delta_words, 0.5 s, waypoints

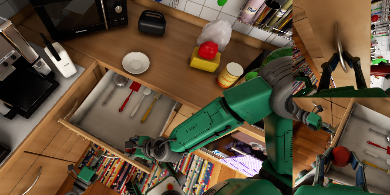R -31 678 110, -58 80 17, 28 0 96, 46. L -178 825 100, 43 21 88, 10 -98 18, 12. Base. Camera 872, 5 89 45, 100 -5 0

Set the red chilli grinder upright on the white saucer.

R right 1 up 151 away 60 cw 9 close 9 L left 2 near 3 tipaway 0 close 12 B500500500
